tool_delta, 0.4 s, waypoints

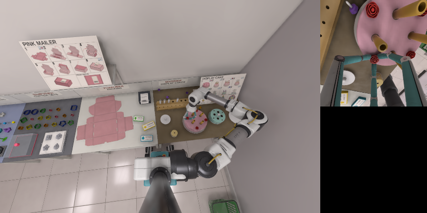R 245 1017 354, -1 98 -20, 12 -20 -97, 19, tips 0 -14 197, 14 10 198, -14 9 198. Base. Camera 1113, 0 91 42, 100 0 0

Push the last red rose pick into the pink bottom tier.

R500501500499500500485t500517494i473483488m526482488 B500500500
